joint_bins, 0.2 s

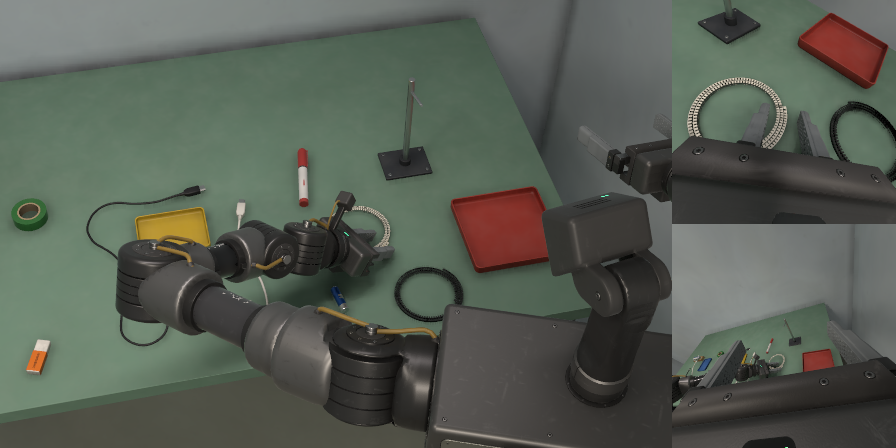R joints 170 16 -122 144 -33 -33 17, 432 -27 1300, 81 52 -26, 50 -85 -15, 110. L joints 59 63 -91 103 -9 -7 -109, 580 302 819, 62 -53 -57, -65 -76 0, 38. Torso joints 704. Camera -670 191 2336, 64 10 -76, 16 -99 1

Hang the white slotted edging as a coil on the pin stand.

128 128 128 128 128 128 128 255 127 127 128 127 129 128 127 88 128
